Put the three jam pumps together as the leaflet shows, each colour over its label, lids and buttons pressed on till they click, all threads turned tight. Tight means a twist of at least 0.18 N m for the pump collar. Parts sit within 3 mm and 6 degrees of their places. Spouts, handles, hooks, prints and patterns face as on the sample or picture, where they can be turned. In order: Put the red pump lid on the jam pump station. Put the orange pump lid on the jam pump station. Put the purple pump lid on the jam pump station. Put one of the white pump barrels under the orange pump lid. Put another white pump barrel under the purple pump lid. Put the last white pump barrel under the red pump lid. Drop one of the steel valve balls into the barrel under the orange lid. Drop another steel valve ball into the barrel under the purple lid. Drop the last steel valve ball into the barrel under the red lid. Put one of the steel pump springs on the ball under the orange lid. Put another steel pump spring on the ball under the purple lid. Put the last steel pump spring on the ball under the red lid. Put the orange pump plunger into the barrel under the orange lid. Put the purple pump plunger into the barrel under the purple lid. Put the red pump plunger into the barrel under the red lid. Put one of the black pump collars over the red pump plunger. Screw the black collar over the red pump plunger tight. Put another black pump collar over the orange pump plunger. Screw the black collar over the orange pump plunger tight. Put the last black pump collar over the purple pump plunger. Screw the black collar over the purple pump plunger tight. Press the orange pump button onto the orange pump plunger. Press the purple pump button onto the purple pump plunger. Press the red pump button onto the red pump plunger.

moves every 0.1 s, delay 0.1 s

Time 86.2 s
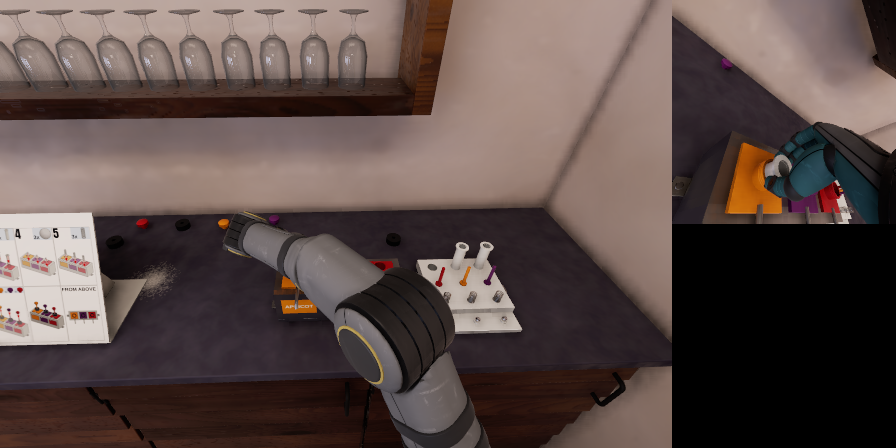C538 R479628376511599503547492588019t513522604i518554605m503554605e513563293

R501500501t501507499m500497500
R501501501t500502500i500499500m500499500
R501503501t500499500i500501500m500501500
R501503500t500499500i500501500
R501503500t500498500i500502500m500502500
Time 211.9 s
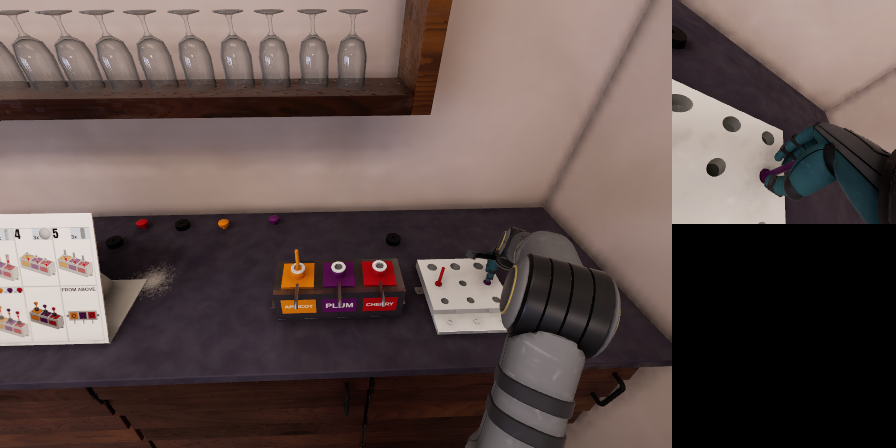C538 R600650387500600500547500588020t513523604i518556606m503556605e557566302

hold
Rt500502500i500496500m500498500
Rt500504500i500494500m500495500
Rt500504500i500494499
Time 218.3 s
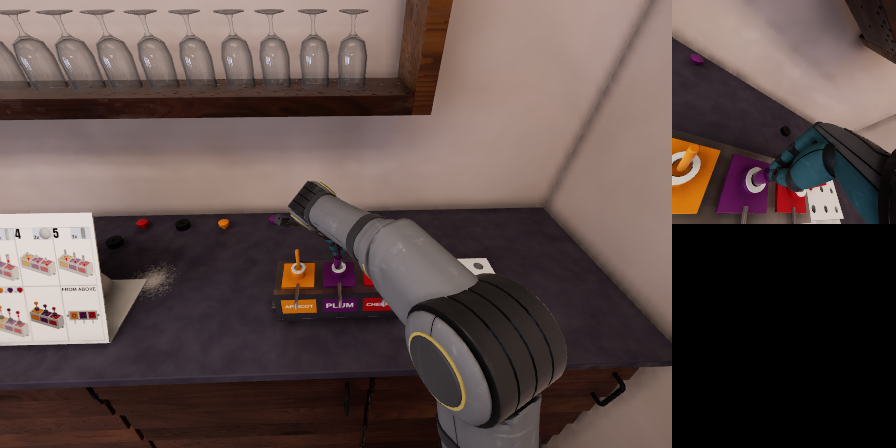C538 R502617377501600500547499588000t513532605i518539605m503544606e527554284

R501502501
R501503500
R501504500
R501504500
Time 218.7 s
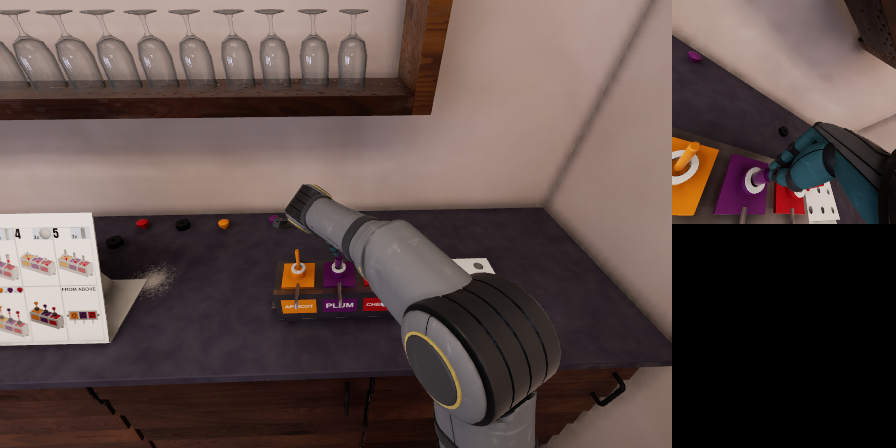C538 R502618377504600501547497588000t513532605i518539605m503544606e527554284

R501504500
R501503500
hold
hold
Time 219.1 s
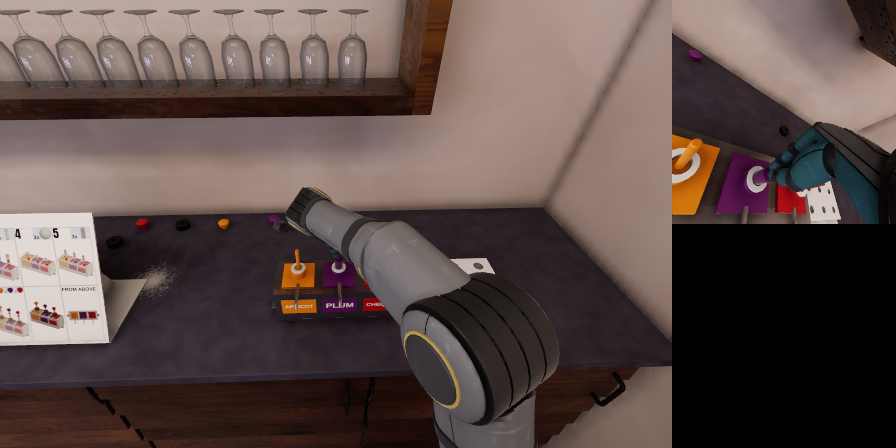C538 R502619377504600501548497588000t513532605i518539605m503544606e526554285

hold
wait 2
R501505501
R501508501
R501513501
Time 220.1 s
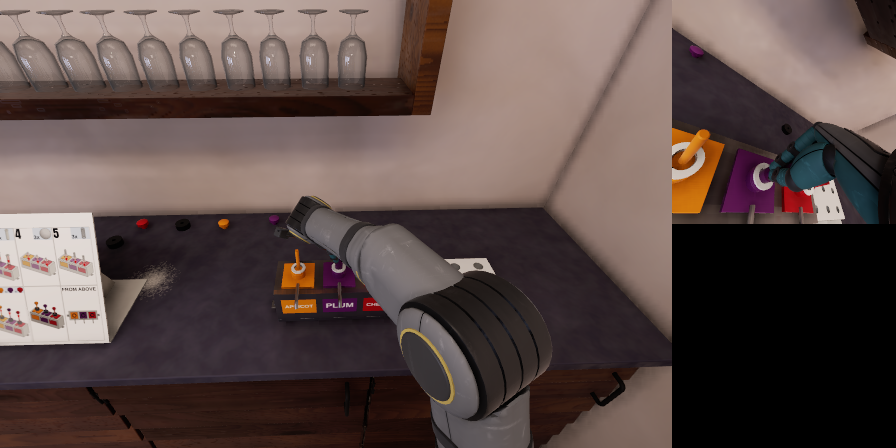C538 R502624377504600501548497588000t513532605i518539605m503544606e526555286

R501516500
hold
hold
R501506500
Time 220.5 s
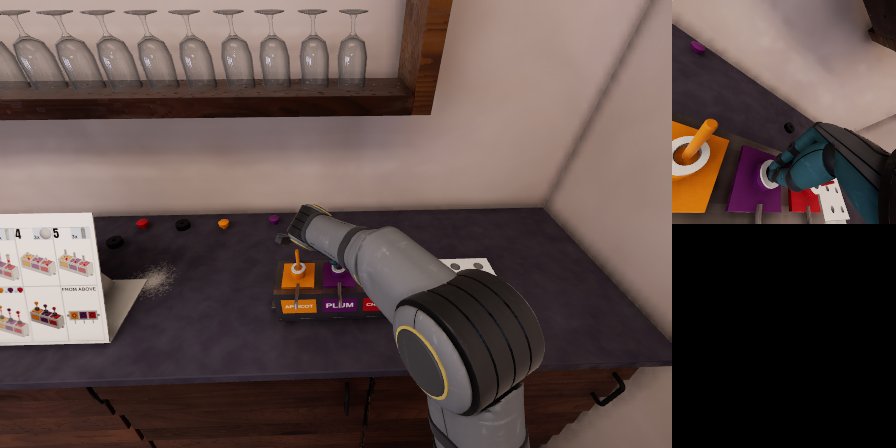C538 R502627377504600502547497588000t512531605i518539604m504544605e525555286

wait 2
R501502500
R501499500t500506498i500498499m500496498
Rt500502500i500499500m500499500
Rt500499500i500501500m500501500
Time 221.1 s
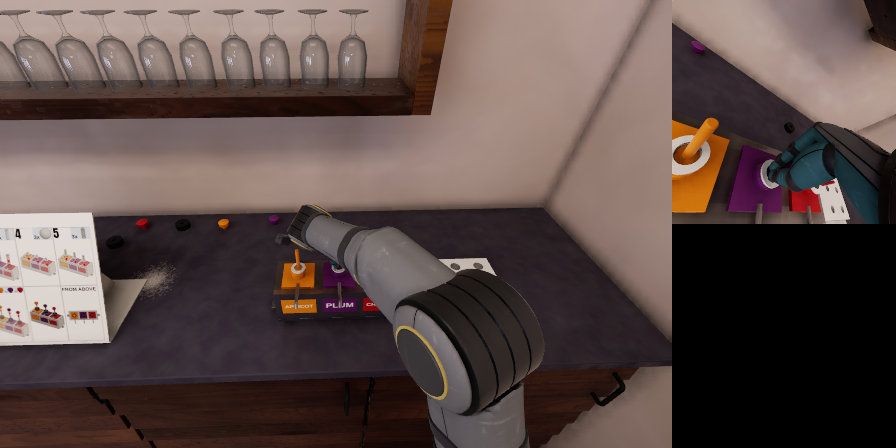C538 R502627377504600501547497588000t512531605i518539604m504544605e525555286

Rt500499500i500502501
Rt500498500i500502501m500502500
Rt500497500i500503501m500502500
Rt500495500i500508501m500506500
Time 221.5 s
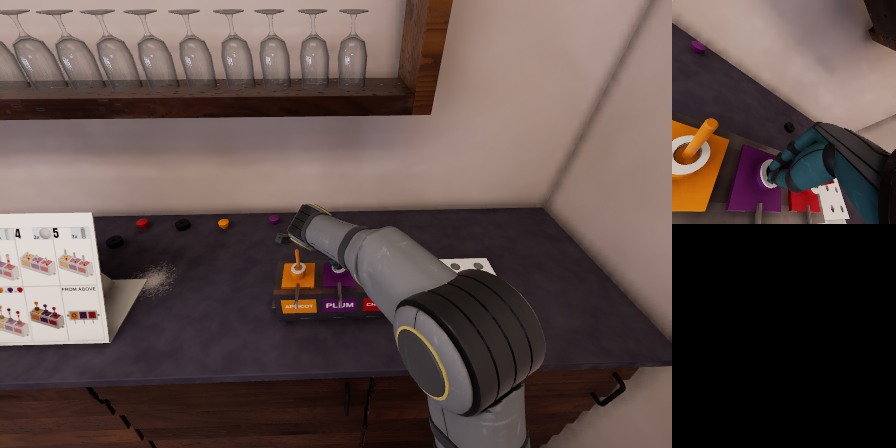C538 R502627377504600501547497588001t512529605i518540605m504546605e525555286

Rt500491499i500515499m500511499
Rt500494499i500521499m500513499
Rt500497500i500518499m500507500
Ri500507500m500501501
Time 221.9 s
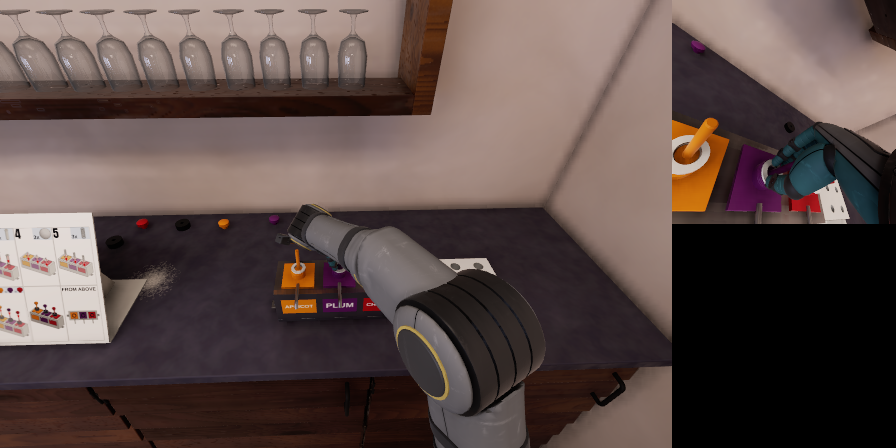C538 R502627377504600501548497588022t512522604i518555605m504558604e525555286

Ri500499501
hold
hold
hold
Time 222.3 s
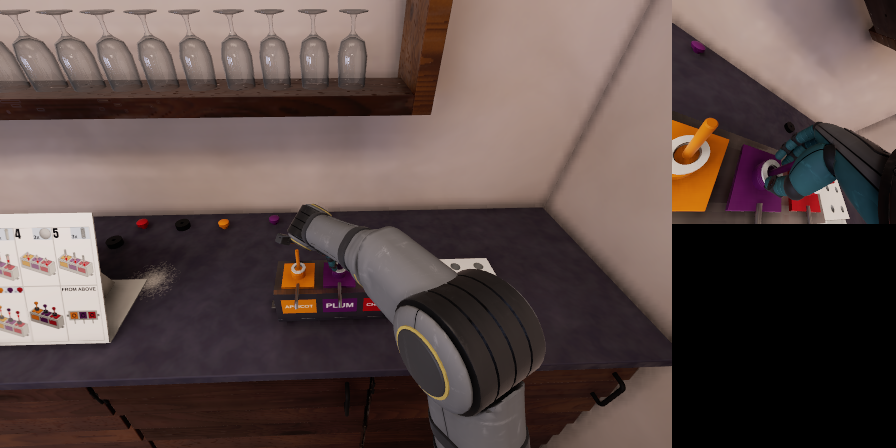C538 R502627377504600501547497588023t512522605i518557606m504557605e525555286

R501490501t500501500i500498500m500499500
R501479501
R501465501
R503457500
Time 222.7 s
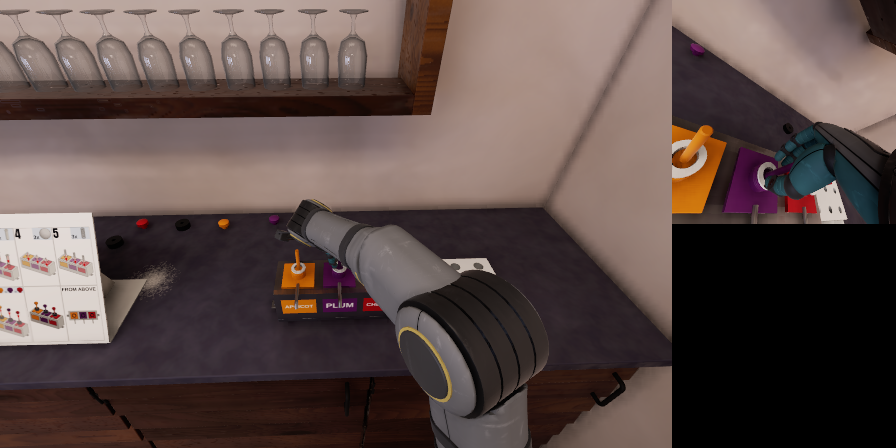C538 R502622377504600501547497588020t512523605i518555606m504556605e526554285

R511452501
R523453503
R542464506
R558479509499500501500
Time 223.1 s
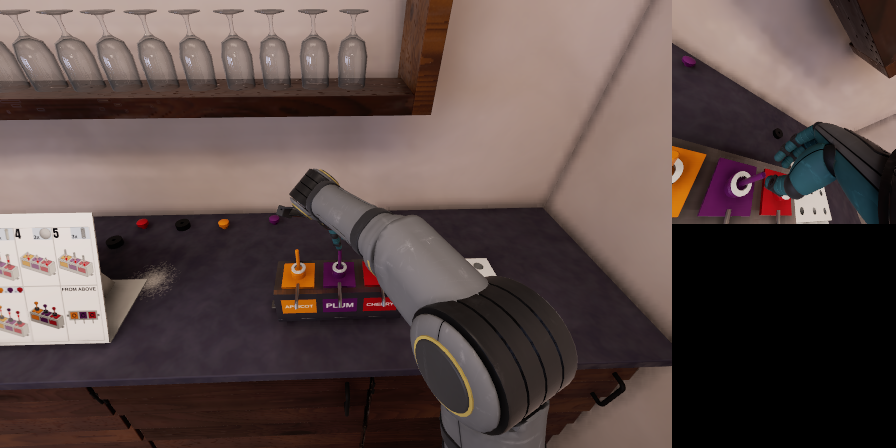C538 R508608378504600501547497588020t512523605i518555606m504556605e529553282

R569491511
R573498511
R574500511500501501500
R574500511
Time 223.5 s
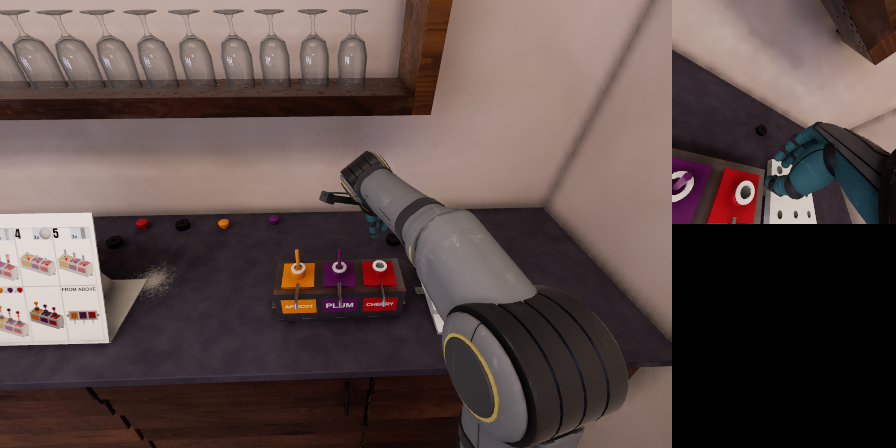C538 R529606381503600500547498588020t512523605i518555606m504556605e534552280

R573504511500500501500
R572510511500500501500
R566524510
R558538508500500501500
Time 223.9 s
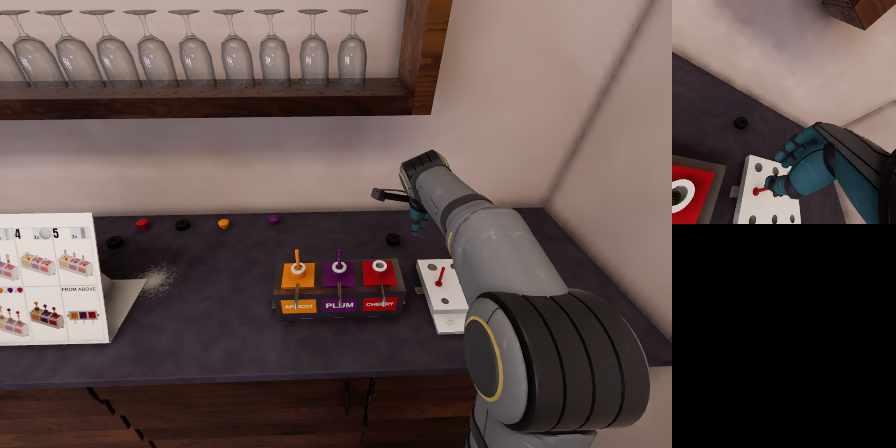C538 R551608384501600500548499588020t512523605i518555606m504556605e537552282

R546552506
R536560505500500501500
R526559504
R521554503
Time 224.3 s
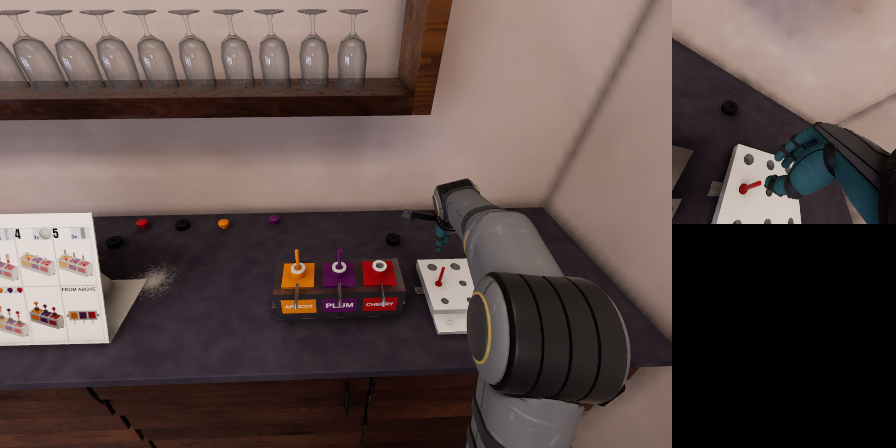C538 R564625385500600500548500588020t512523605i518555606m504556605e540554288

R515541502
R511529501
R506517500
hold
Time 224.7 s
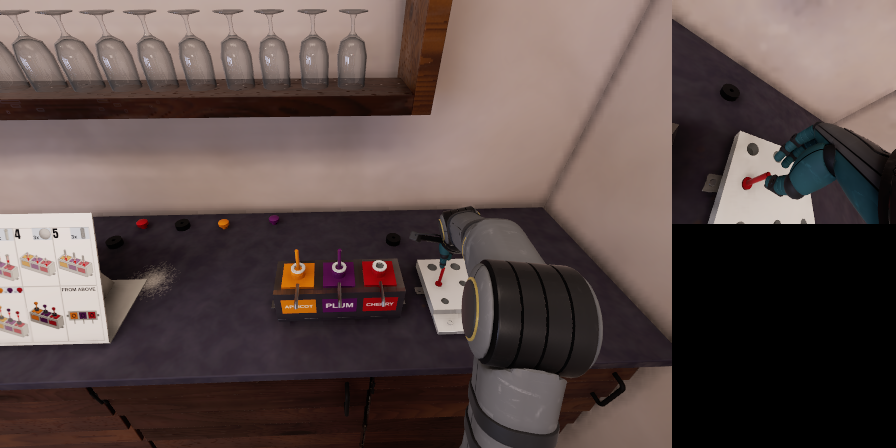C538 R568636386500600500548500588020t512523605i518555606m504556605e541556292

hold
hold
hold
R500500501500500501500
hold
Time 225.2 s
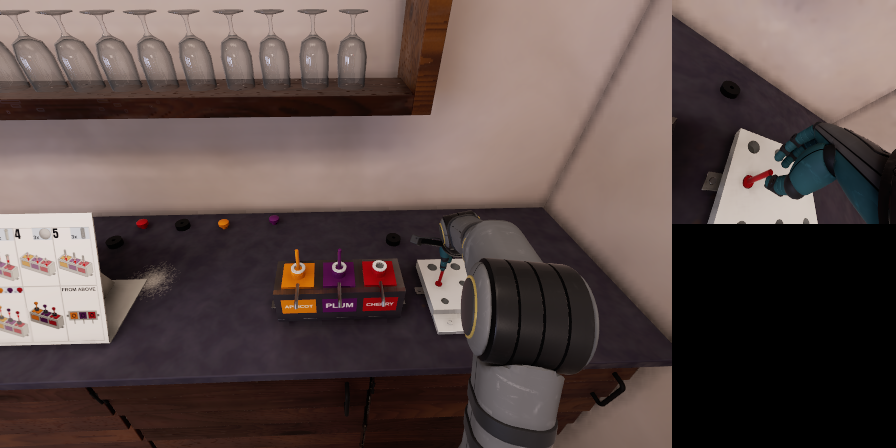C538 R568637386500600500548500588020t512523605i518555606m504556605e541557293

hold
hold
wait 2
R501509500
R501518500
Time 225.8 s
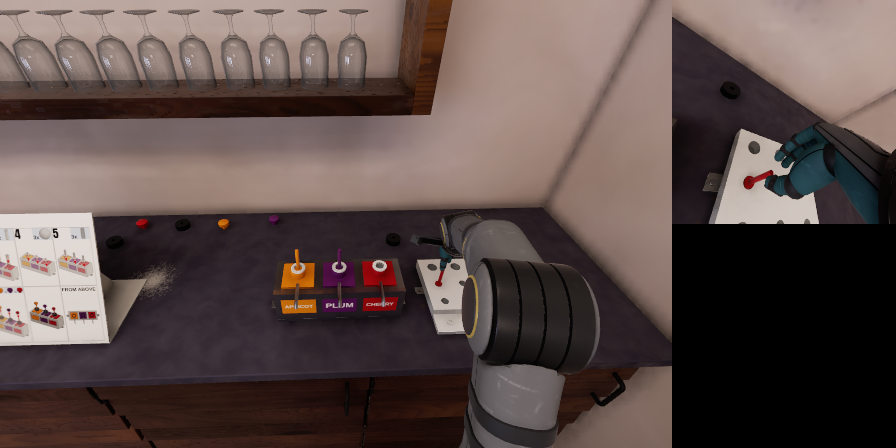C538 R568637386500600500548500588020t512523605i518555606m504556605e541557293

R500529500
R500533500
R500531500
R500525500
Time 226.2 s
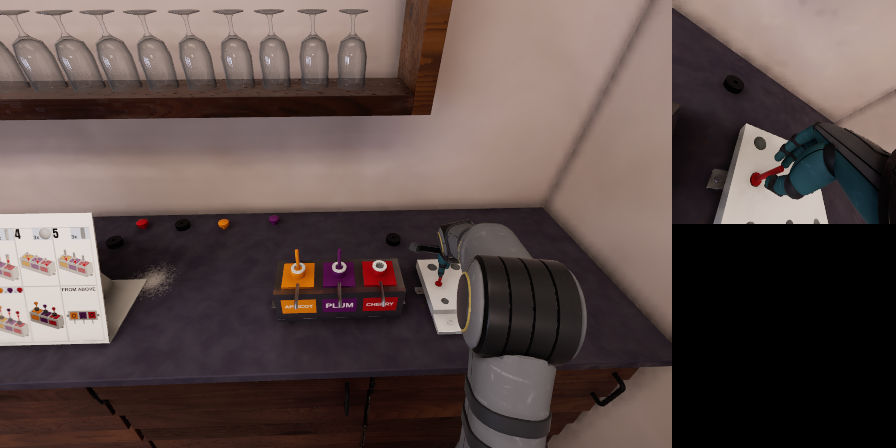C538 R568646386500600500548500588020t512523605i518555606m504556605e540559297

R500516500
hold
hold
Rt500504500i500496500m500497500
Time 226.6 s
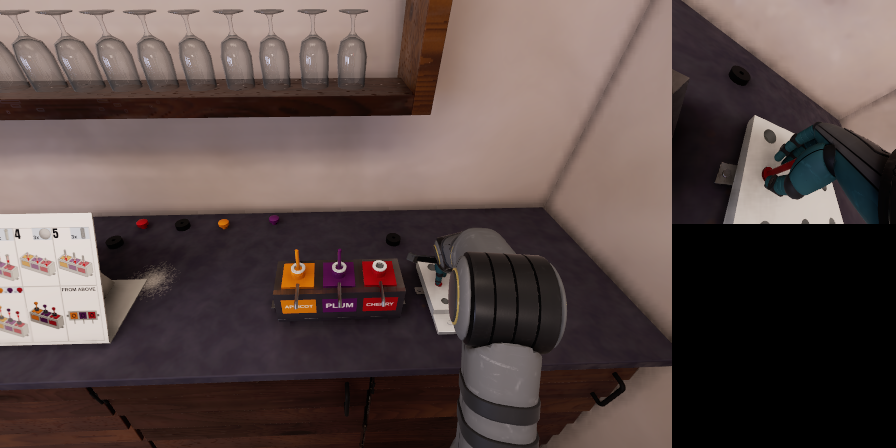C538 R568651386500600500548500588020t512523605i518555606m504556605e540560299

Rt500506500i500494500m500495500
Rt500506500i500494500m500495500
Rt500506500i500494500m500495500
Rt500506500i500494500m500495500
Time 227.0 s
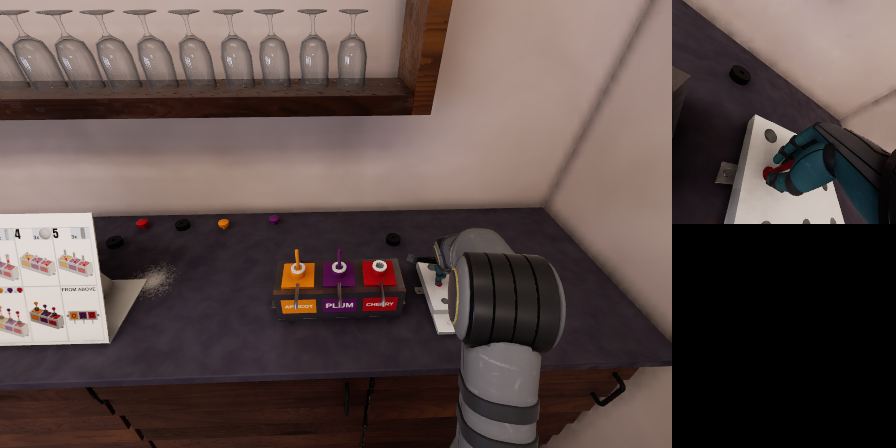C538 R568651386500600500548500588010t512528605i518550606m504551605e540560299

Rt500506500i500493500m500495500
Rt500506500m500495500
Rt500503499m500499499
Rt501507497i500496498m500498498
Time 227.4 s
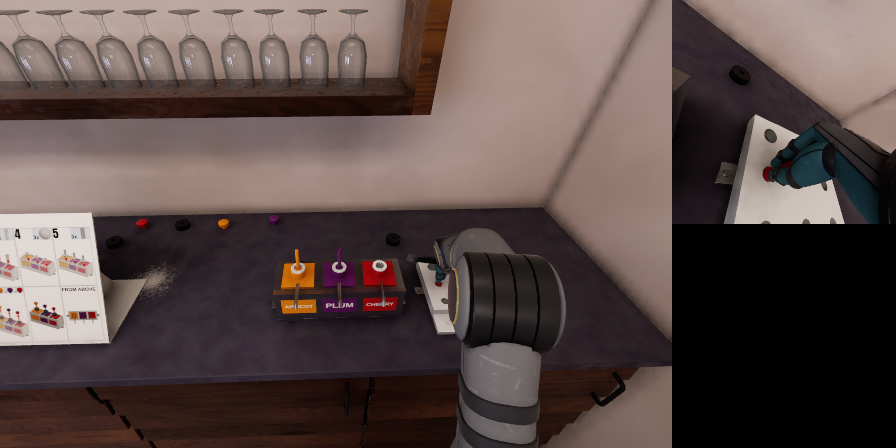C538 R568651386500600500548500588001t512532606i518544606m504547606e540560299

Rt501509496i499495498
Rt501508497i499496498m500497498
Rm500495498
Ri500496498
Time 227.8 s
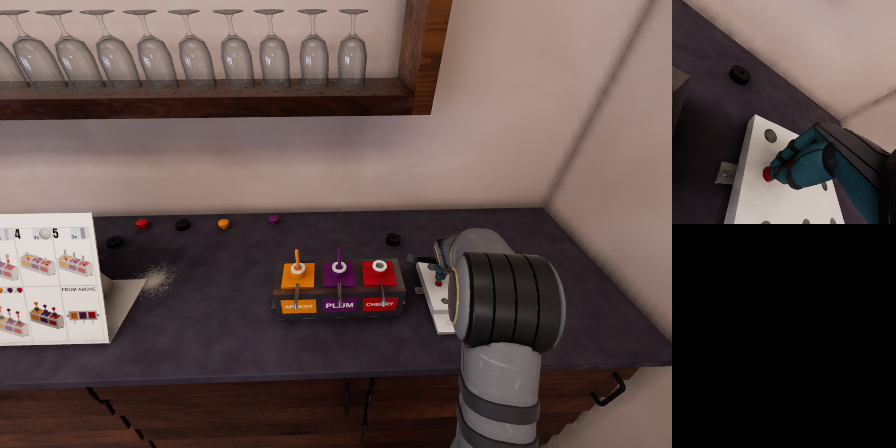C538 R568651386500600500548500588000t513535604i517542605m504548605e540560299

hold
hold
R501491501
R500481500t500505499i499497499m500496499
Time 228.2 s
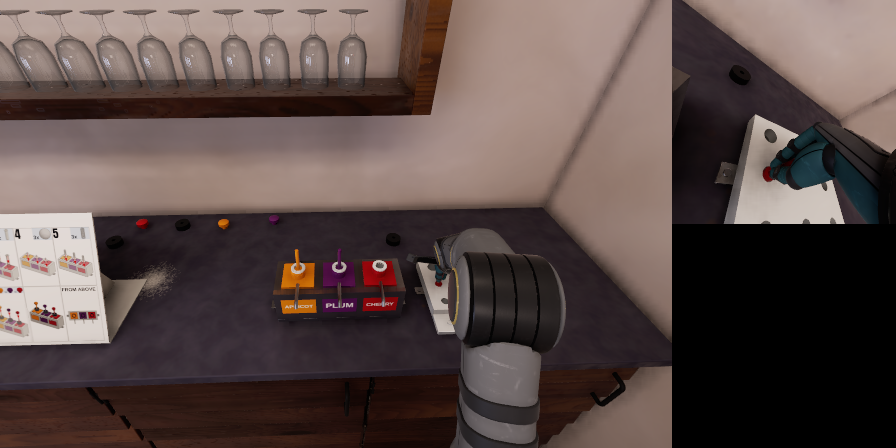C538 R568651386500600500548500588000t513534604i518542605m503547605e540560299

R497465500t500504499m500497499
R492454498
R485444497
R478441495
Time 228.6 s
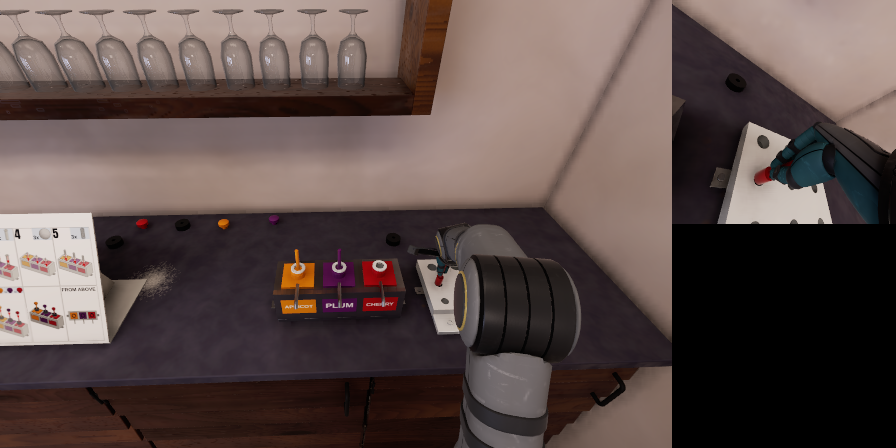C538 R567641386500600500548500588000t512534605i517542605m503547606e540557293

R468444493
R459451491
R449462489
R443472488
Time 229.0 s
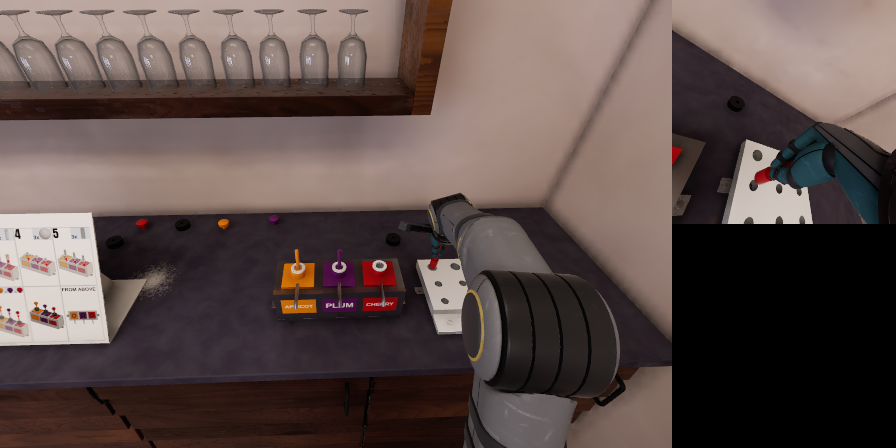C538 R557624384500600500548500588000t512534605i517542605m503547606e537553284

R439480487
R439484487
R444488488
R452491489
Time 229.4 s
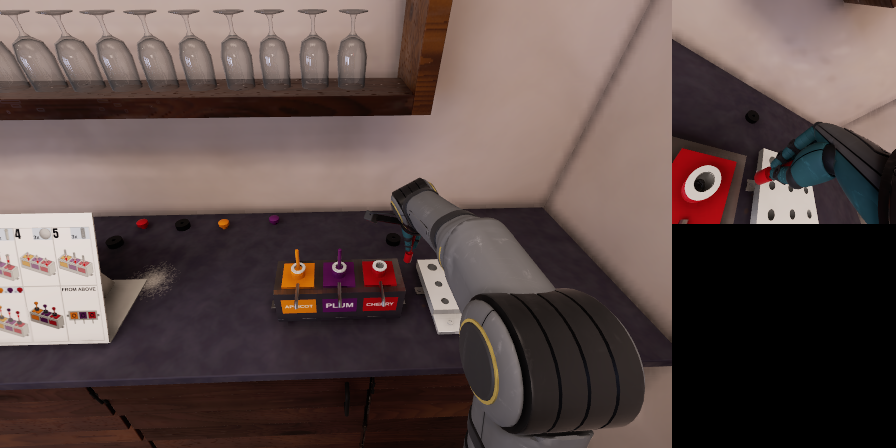C538 R538617380500600500548500588000t512534605i517542605m503547606e535551279

R465497493
R478502496
R489504498
hold
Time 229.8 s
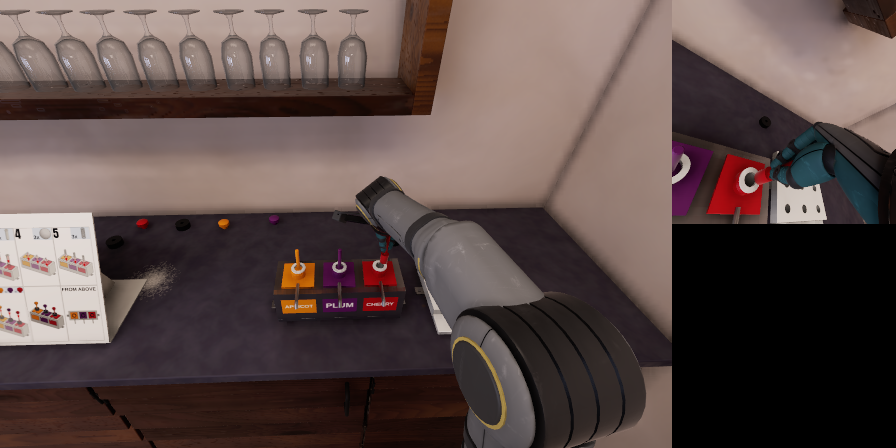C538 R527616377500600500548500588000t512534605i517542605m503547606e533551278

hold
hold
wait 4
R501501501
R501502501500500501500
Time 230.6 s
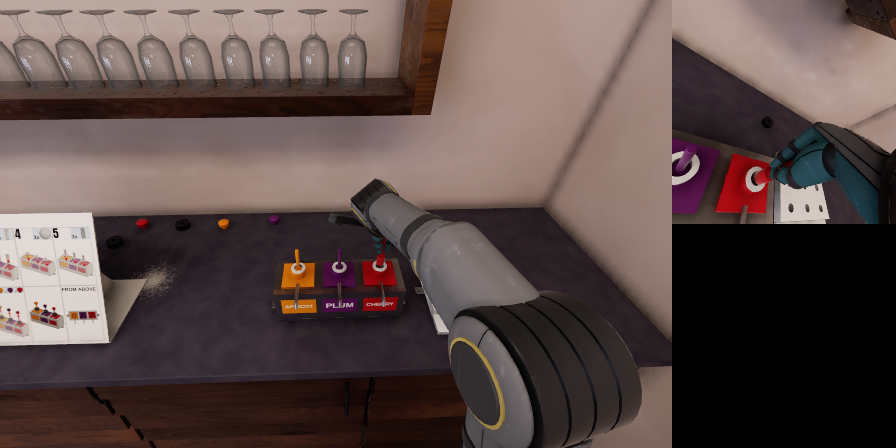C538 R526617377500600500548500588000t512534605i517542605m503547606e533551278

R501503501
R501503501t499505498m501496498
R501504501
R501504501
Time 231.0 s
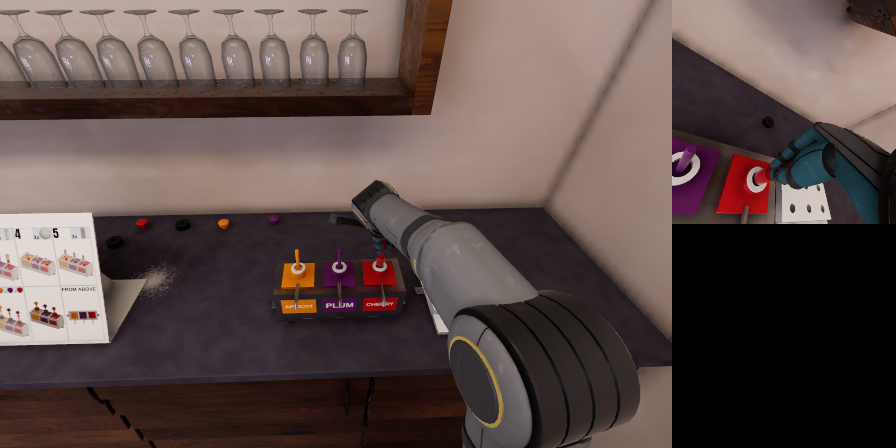C538 R526618377499600500548500588000t512534604i517541605m503547605e533551279

R501505501
R501505500
hold
hold
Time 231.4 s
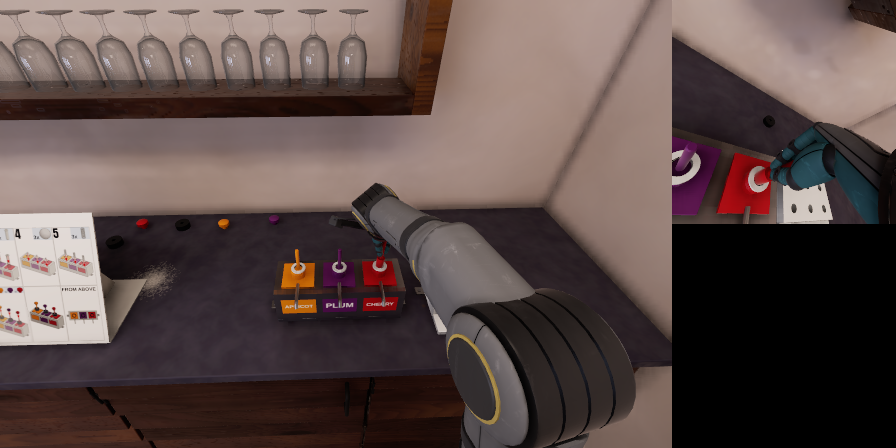C538 R526619378499600500548500588000t512533604i517541604m504547605e533551279

hold
Rt501506498
Rt501507498i500497499
Rt501508498
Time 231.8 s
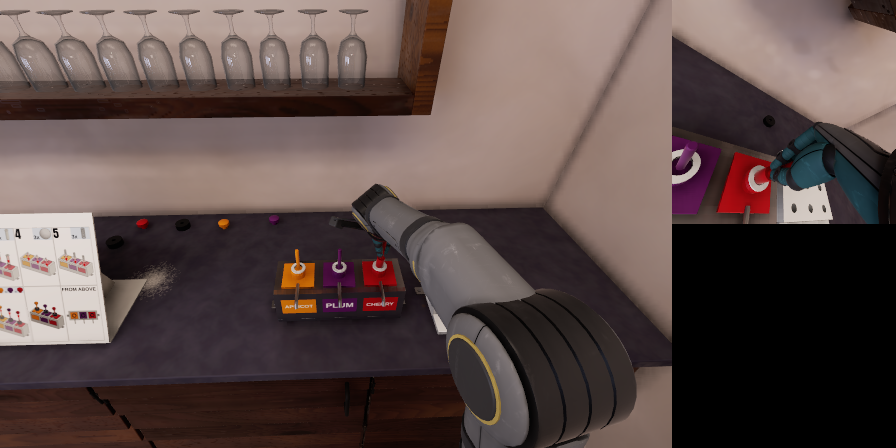C538 R526619377499600500548500588000t511533604i517541605m504547605e533551279

hold
hold
Rt501507498
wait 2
R500504501
R500508501
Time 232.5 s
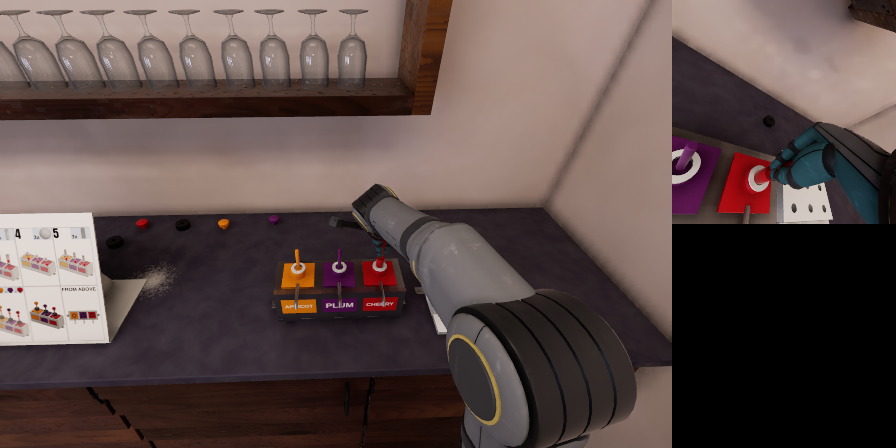C538 R526619377499600500548500588000t512534605i518541605m504547605e533551279

R500512501
R500515500
R500518500
R500519500
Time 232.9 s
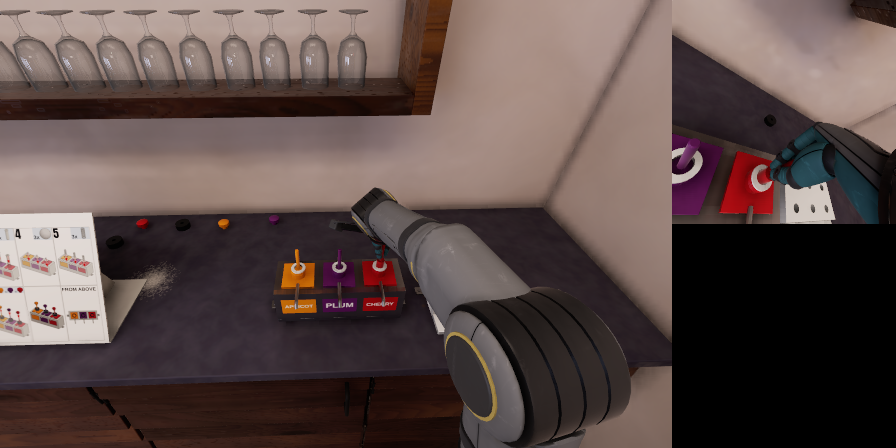C538 R526622378499600500548500588000t512534605i518541605m504547605e533552280

R501518501
R501515501
R501511501
hold
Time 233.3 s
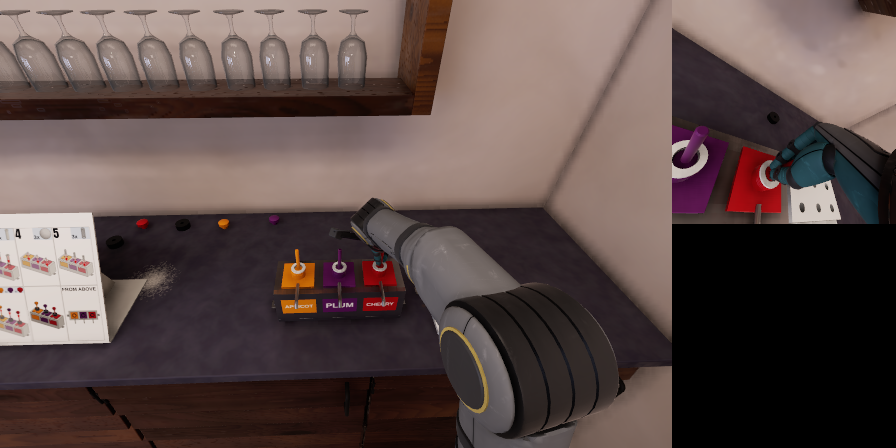C538 R526626378499600500548500588000t512533605i518541605m504547605e532552282

hold
hold
hold
R501501501t502507498
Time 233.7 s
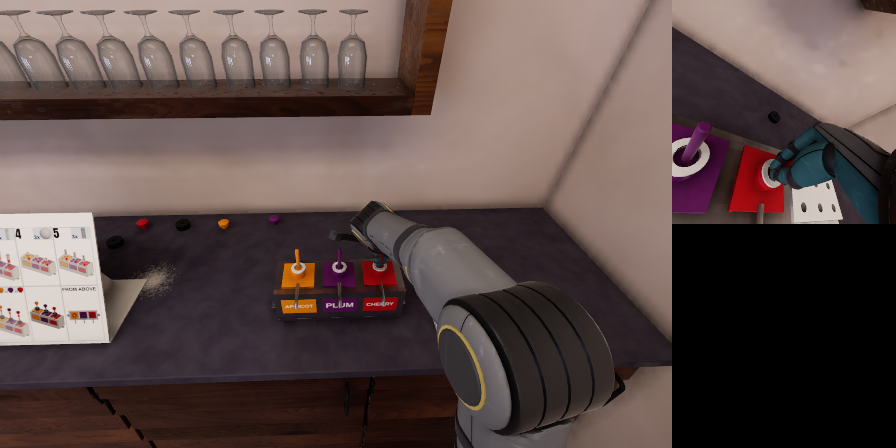C538 R526627378499600501548500588000t512533605i518541605m504547605e532552282

R501499501t502506498i500498499m500498499
Rt500502500i500499500m500499500
Rt500499500i500501500m500501500
Rt500499500i500501500m500501500
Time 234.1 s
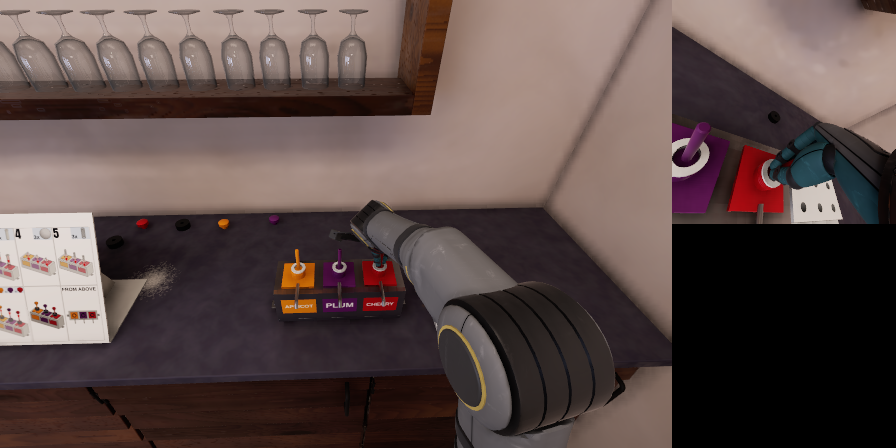C538 R526627378499600500548500588000t512533605i518541605m504547605e532552281

Rt500498500i500503500m500502500
R501500500t500498500i500504500m500503500
Rt500494500i500509500m500506500
Rt501491500i500516501m500511500
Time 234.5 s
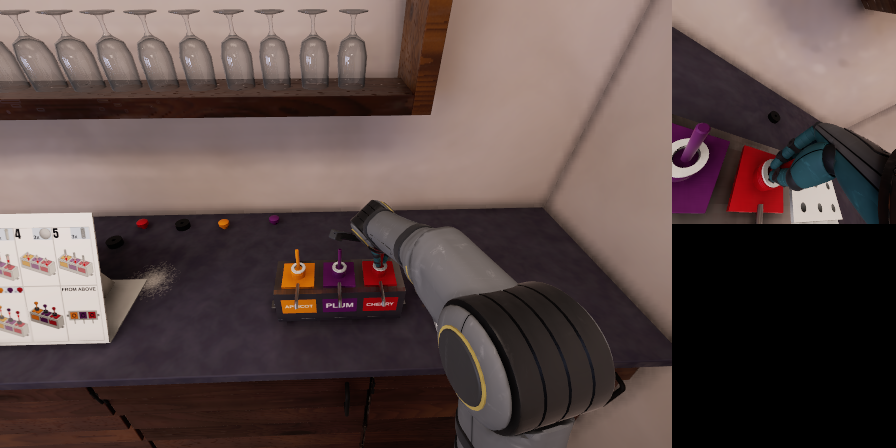C538 R526627378499600500548500588003t512530605i518542604m503550605e532552281

Rt501492499i500515500m500510500
Ri500508500m500504500
Ri500502500m500499500
Rm500497500
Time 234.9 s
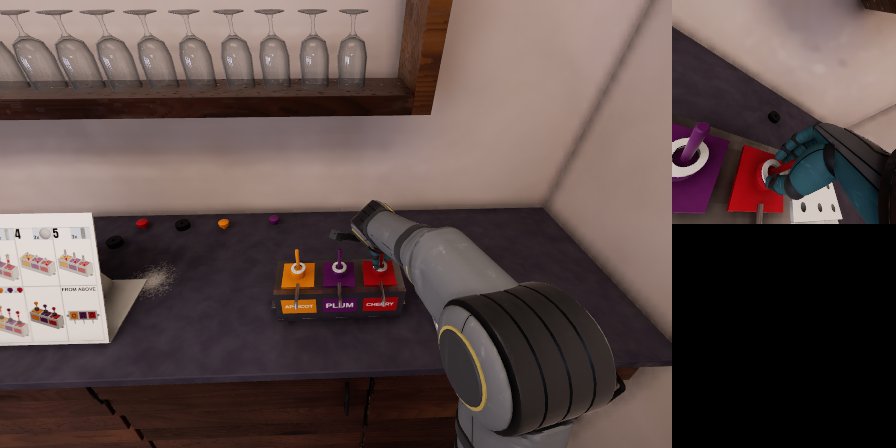C538 R526627378499600500548500588023t512522604i518557604m503559605e532552281

Ri500499501
hold
hold
R501492500t500493500i500507500m500507500
R501483500t500491501i500509500m500509501
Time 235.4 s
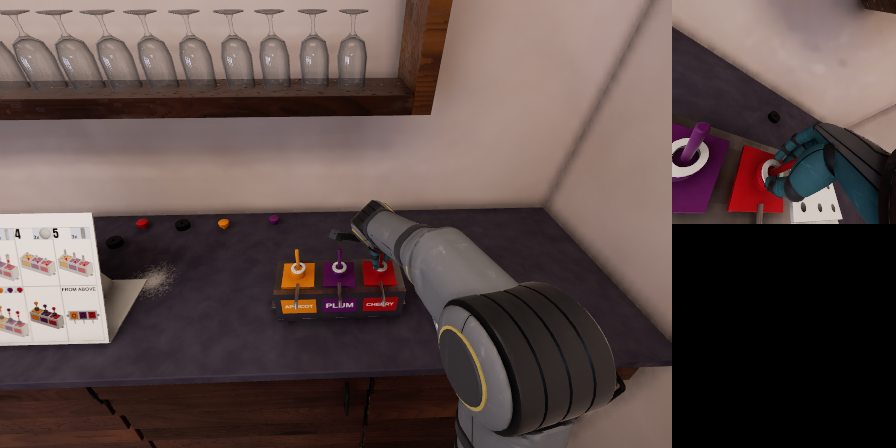C538 R526627377499600500548500588024t512521604i518558606m503558605e532552281

R501470500t500492500m500508500
R500461501
R500458501
R500460500
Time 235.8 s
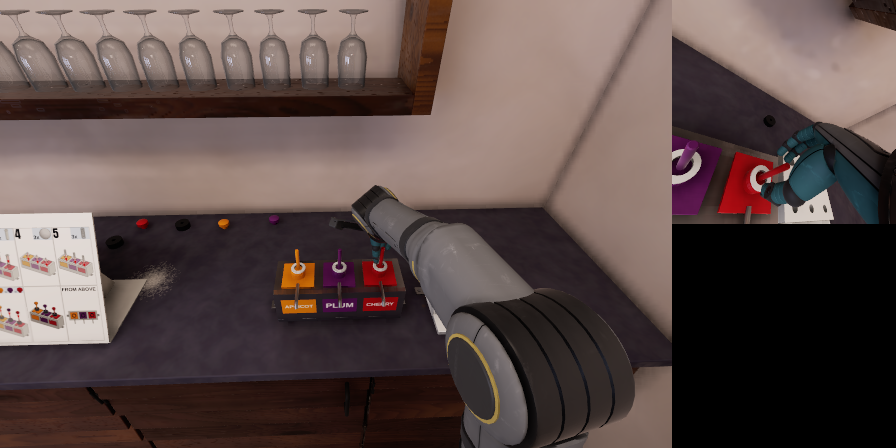C538 R526616378499600500548500588040t512513604i518565606m503566605e533551279

R501468500
R501477500
R501487500
hold
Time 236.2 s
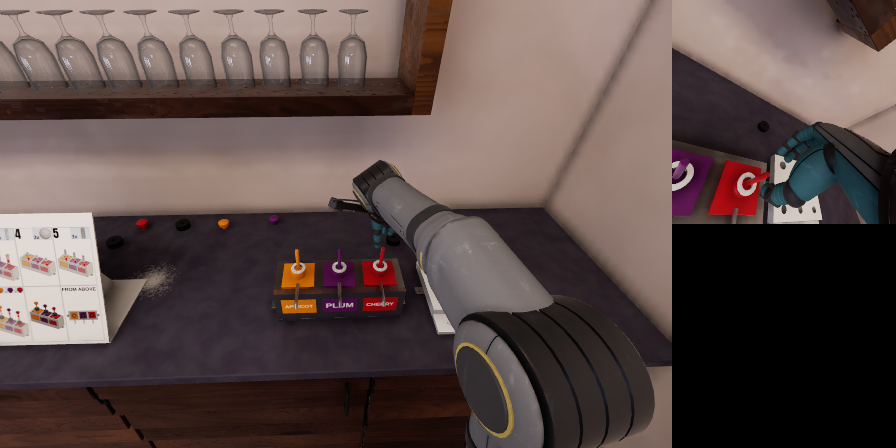C538 R526608377499600500548500588040t512513604i518565606m503566605e534551277

hold
R501499501
hold
hold
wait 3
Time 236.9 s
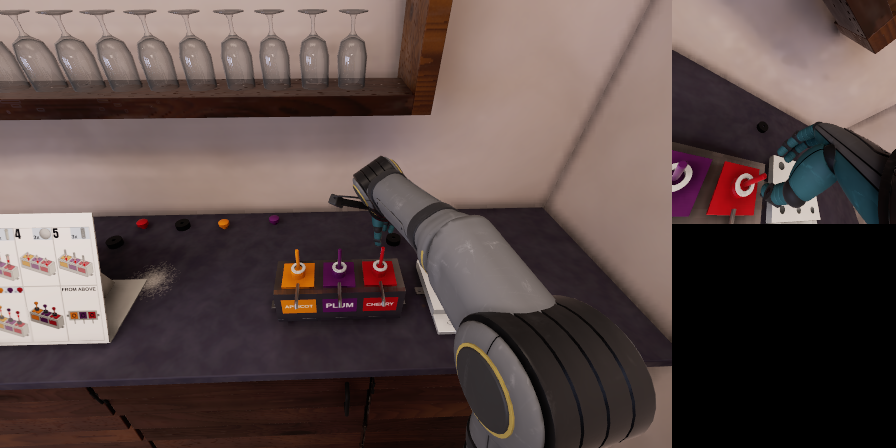C538 R526607378499600500548500588040t512513604i518565606m503566605e534551277

R501505500
R501509499
R501512499500500499500
R501511499
hold
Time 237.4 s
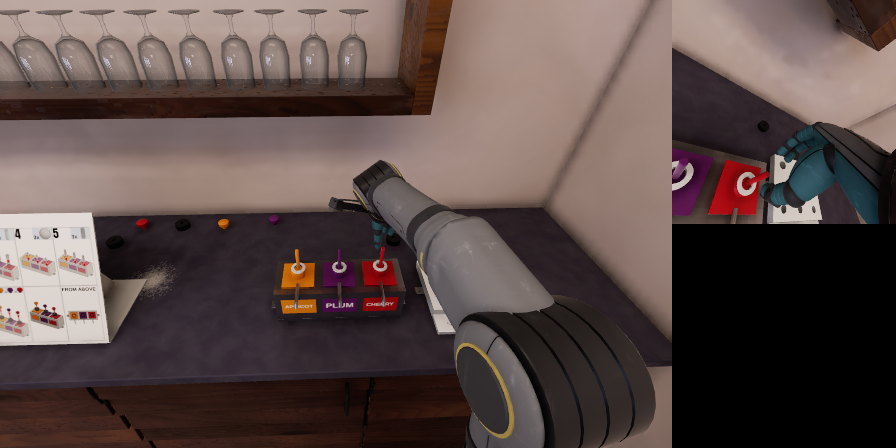C538 R526610377499600500548500588040t512513604i518565606m503566605e534551277

R501504500
hold
Rt500503500i500497500m500498500
Rt500505500i500494500m500495500
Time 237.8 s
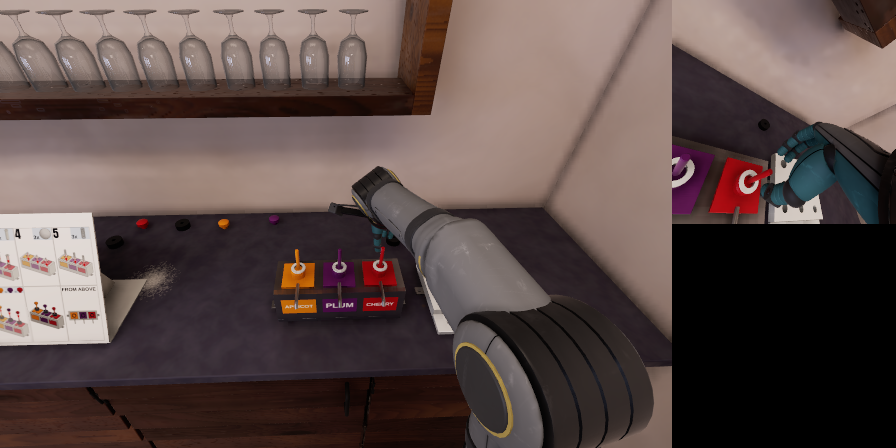C538 R526611377500600500548500588040t512513604i518565606m503566605e534551277

hold
Rt500504500i500494500m500495500
Rt500503500i500494500m500495500
Rt500503500i500494500m500495500
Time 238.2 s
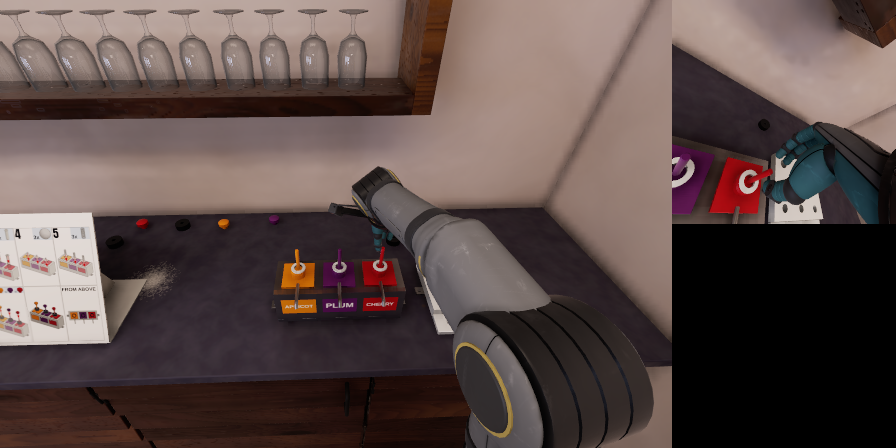C538 R526611377500600500548500588029t512518604i518559606m503560605e534551277

Rt500503500i500494500m500495500
Rt500503500i500494500m500495500
Rt500504500i500494499m500495500
Rt500504500i500494499m500495500
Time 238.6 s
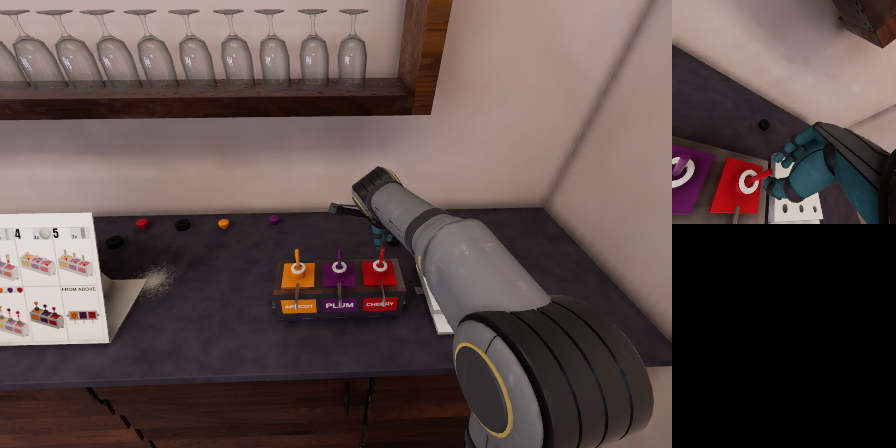C538 R526611377500600500548500588019t513521604i518551606m504554605e534551277

Rt500504500i500494500m500495500
Rt500504500m500495500
Rt500504500i500495500m500495500
Rt500504500m500495500
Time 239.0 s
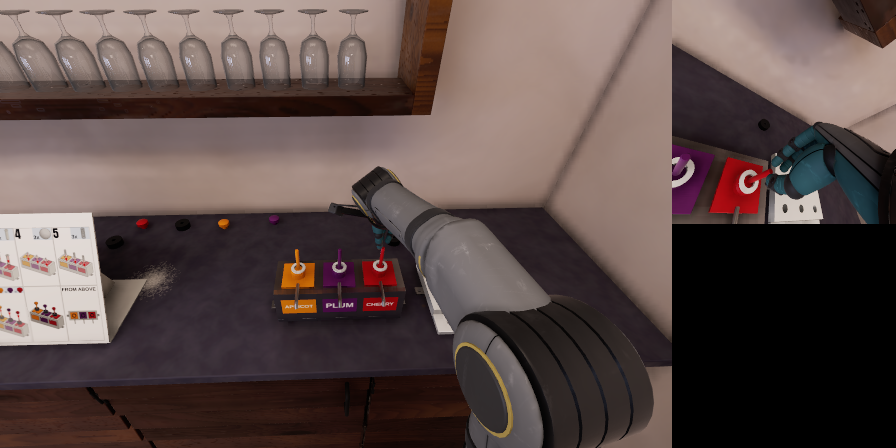C538 R526611377500600500548500588008t513526604i518545606m504548605e534551277

Rt500504500m500495500
Rt500505500m500496500
Rt500505500i500499500
Rt500505500
